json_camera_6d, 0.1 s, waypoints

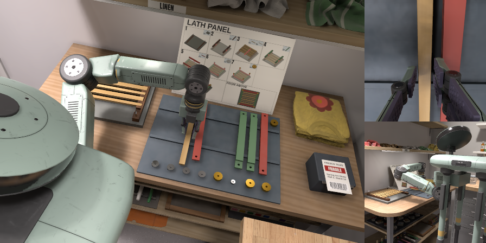R 26 32 1057, -8 63 77, 98 20 -6, 25. Base. Camera 1682, 8 -63 -77
{"arm": {"position": [0.026, 0.032, 1.057], "rotation": [0.191, -0.753, 0.630, 0.978, 0.198, -0.059], "gripper": 0.025}, "base": [0.000, 0.000, 0.000]}

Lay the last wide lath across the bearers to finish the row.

{"arm": {"position": [0.024, 0.033, 1.060], "rotation": [0.204, -0.753, 0.626, 0.976, 0.208, -0.068], "gripper": 0.025}, "base": [0.000, 0.000, 0.000]}
